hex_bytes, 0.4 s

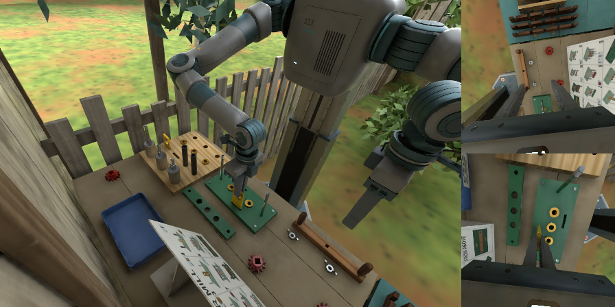R 83 600 479, 0 100 0, 73 0 68, 7. L 321 388 273, 0 100 1, -74 0 -68, 70. Base. Camera 683, 6 66 75, 100 -9 0

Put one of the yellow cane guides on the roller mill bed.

7FF7FB87E800800800FFF800800800800800800738800800800
